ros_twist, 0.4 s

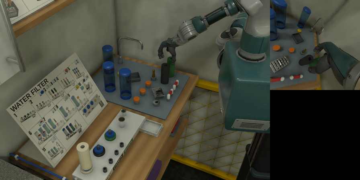R 281 -516 156, 0 1 -100, 72 -69 0, 65, tips 15 7 124, 24 87 126, 7 86 125, -10 40 66, -22 39 60. Base. Camera 282 708 962, 10 -76 -64, -99 -12 -2

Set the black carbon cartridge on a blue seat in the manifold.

twist: {linear: {x: 0.004, y: 0.000, z: -0.012}, angular: {x: 0.00, y: 0.00, z: 0.00}}
gripper: {position: 0.063}
thumb: {thumb_x: 0.000, thumb_y: 0.004, thumb_z: 0.000}
index: {index_x: 0.000, index_y: 0.000, index_z: 0.000}
middle: {middle_x: 0.000, middle_y: -0.006, middle_z: 0.000}
ring: {ring_x: 0.000, ring_y: 0.000, ring_z: 0.000}
little: {little_x: 0.000, little_y: 0.000, little_z: 0.000}
cmd_vel: {linear: {x: 0.000, y: 0.000}, angular: {z: 0.000}}
